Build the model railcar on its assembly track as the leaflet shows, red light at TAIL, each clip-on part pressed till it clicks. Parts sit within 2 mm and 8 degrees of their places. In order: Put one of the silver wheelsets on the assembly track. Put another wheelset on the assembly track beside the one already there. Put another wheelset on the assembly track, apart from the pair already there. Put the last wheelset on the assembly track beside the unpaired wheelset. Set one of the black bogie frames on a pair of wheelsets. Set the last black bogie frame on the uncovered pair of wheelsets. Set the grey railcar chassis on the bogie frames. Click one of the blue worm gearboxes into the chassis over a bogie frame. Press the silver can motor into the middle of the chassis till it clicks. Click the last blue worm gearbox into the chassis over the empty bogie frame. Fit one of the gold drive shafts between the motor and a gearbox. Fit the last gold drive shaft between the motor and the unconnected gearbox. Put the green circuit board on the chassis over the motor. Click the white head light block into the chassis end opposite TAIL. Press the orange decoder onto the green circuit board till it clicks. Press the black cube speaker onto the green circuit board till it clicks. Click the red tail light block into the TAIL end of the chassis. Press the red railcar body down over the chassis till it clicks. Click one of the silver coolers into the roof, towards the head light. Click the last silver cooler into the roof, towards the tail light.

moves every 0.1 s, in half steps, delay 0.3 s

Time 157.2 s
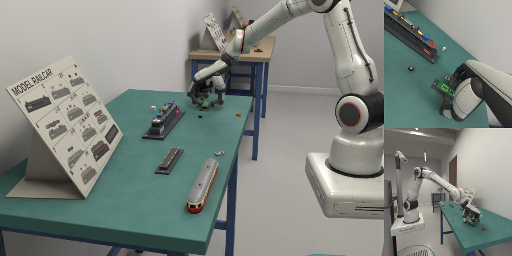C520 R515619652500600500402500521015t524540654i525593657m509562605r486557594l470556584e602510575

Rt500505500i500495500
hold
Rt500505500i500495500
Rt500498500i500499499
Rt500499500i500498499m500500498r500500498l500500498
Rm500500496r500500496l500500497
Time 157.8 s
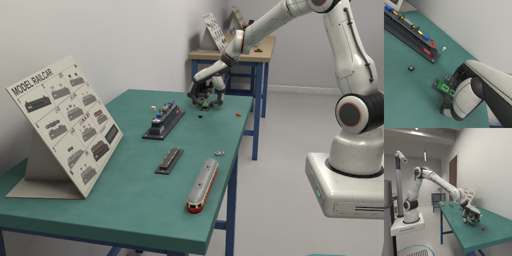C520 R515619652500600500402500521011t524543654i525590657m509562605r486557594l470556584e602510575

R502496500t500502499m500500496r500500496l500500496
R502488500i500498500m500500496r500501497l501501497
R500474496t500503499r500501498
R495460491r500501498
R485448478m500501499l500500499
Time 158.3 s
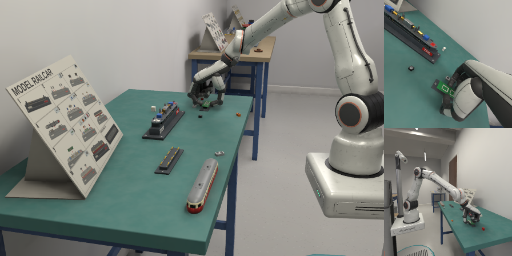C520 R515619652500600500402500521011t524542655i525588656m509562601r486557590l469556581e602510575

R471442457500502500500
R459442440
R449452427
R447466421
R445476420498502500500
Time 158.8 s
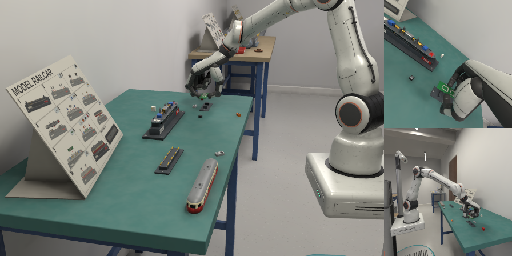C520 R511609647500600500402500521010t524543654i525588657m509562598r486558588l470557579e604507569

R442480418
R440484416
R442490416500500502500
R442496416
R444502418
